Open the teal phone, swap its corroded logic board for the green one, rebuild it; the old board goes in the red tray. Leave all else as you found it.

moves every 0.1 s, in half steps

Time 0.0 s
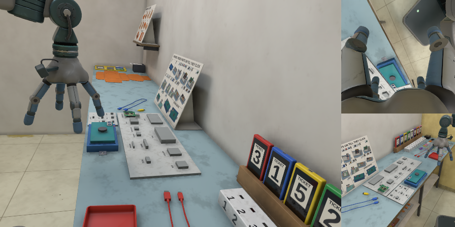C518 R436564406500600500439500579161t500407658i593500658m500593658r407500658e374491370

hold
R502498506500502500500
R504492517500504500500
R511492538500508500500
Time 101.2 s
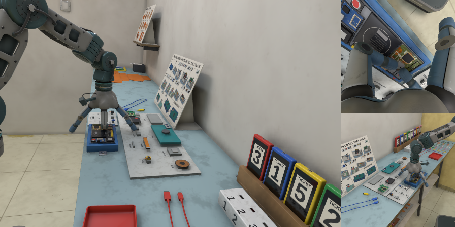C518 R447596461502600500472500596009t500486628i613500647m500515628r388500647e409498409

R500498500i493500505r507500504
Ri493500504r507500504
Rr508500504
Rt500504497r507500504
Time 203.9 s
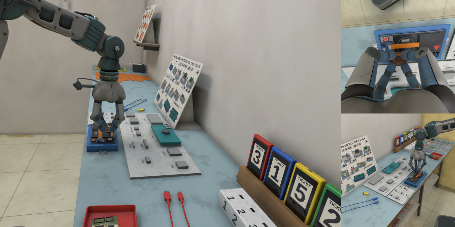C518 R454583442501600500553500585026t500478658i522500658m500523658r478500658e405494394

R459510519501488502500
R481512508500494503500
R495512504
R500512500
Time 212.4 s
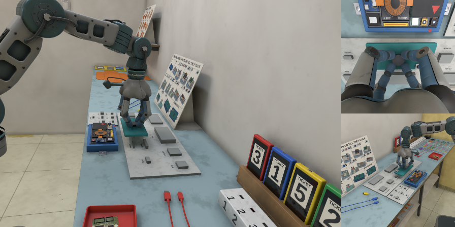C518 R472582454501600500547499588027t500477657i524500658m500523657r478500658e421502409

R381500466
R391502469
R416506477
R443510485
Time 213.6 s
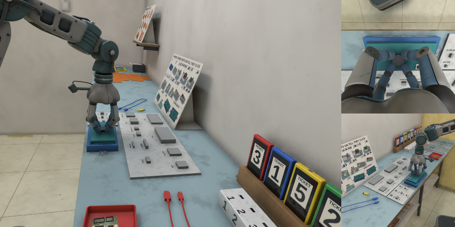C518 R449587447500600500547500588027t500477657i524500658m500523657r478500658e405494397

R500506500
hold
R502508499
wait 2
R503506500
R503504500t500505498i490500496m500492496r509500496
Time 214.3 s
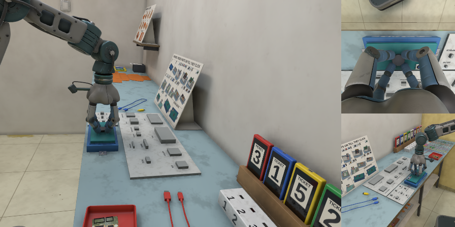C518 R449587447500600500547500588027t500477657i524500658m500523657r478500658e405495397

Rt500502500i497500499m500497499r503500499
Rt500499500i501500500m500501500r499500500
R500504500t500497500i503500500m500503500r497500500
Rt500495500i505500500m500505500r495500500
Rt500488500i512500500m500512500r486500500
Rt500488499i513500499m500510500r485500499
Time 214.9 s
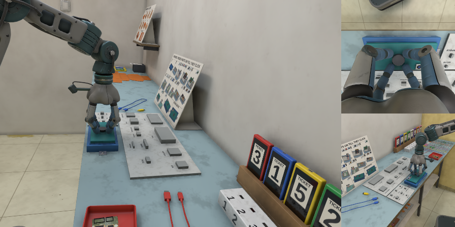C518 R449587447500600500547500588043t500469657i530500657m500530657r471500657e405495397

Rt500489499i512500499m500507500r485500499
R500502500t500493500i508500500m500502500r490500499
Rt500499500i503500500r497500500
Rt500502500i496500499m500497499r505500499
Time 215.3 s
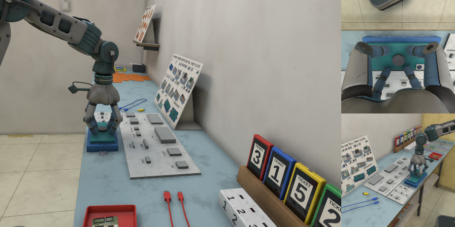C518 R449587447500600500547500588054t500461657i539500657m500534657r460500657e405495397

Rt500506499i490500498m500492498r512500498
Rt500507499i488500498m500490497r513500498
R501498502i491500498
R500490500t500504499i493500498m500495498r507500498
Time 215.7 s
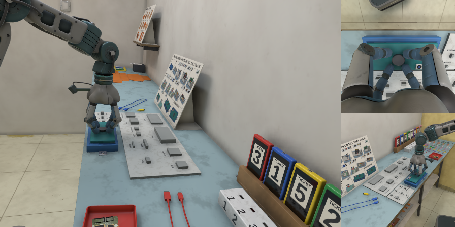C518 R449587447500600500547500588038t500468656i528500655m500525654r473500655e405495397

R500474500t500498502i506500503m500509503r493500503
R499456498t500491502i513500503m500516503r486500503
R495432497t500479502i525500503m500527503r474500503
R486408493t500470500i533500501m500533501r468500501
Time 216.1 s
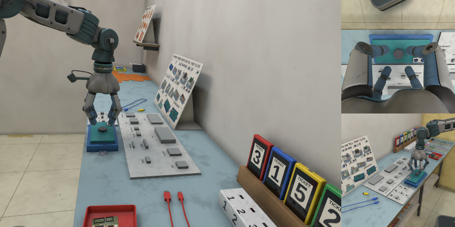C518 R449578447500600500547499588060t500460658i538500657m500538657r461500657e403493394

R467396483t500464500i538500500m500538500r463500500
R451398476t500463500i540500500m500540500r461500500
R444410471t500471500i530500500m500530500r470500500
R447426474i522500499m500522499r478500499
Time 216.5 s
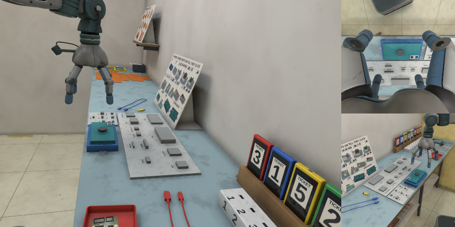C518 R439555441501600501548499588155t500412658i586500658m500586658r415500658e394490386

R461448481t500491499
R473466486
R486484493
hold
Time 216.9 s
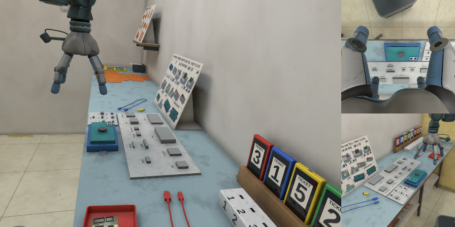C518 R434549439501600500547499588161t500406657i593500657m500594657r407500657e390489381

hold
hold
hold
hold
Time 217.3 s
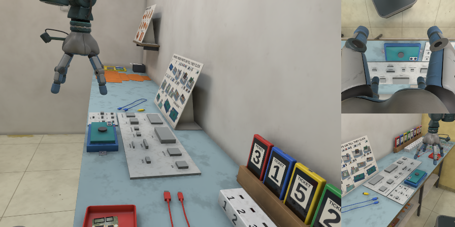C518 R434549439500600500547500588161t500406657i594500657m500594657r407500657e390489381

hold
hold
hold
hold
